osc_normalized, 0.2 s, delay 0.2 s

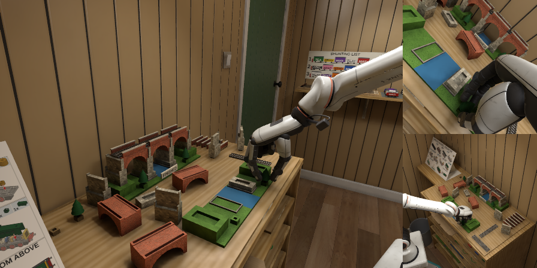R 502 66 54, 2 -3 -100, 82 57 0, 21, tips 21 43 177, 34 85 178, 9 86 178, -14 61 80, -31 59 72. Base. Camera 72 667 417, 74 -59 -32, -62 -79 2

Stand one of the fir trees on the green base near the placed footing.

[0.000, 0.000, 0.000, 0.000, 0.000, 0.000, 0.52, -0.001, -0.036, 0.000, 0.000, 0.041, -0.001, 0.000, 0.036, 0.000, 0.001, -0.021, 0.026, 0.002, -0.011, 0.020, 0.000, 0.000, 0.000]
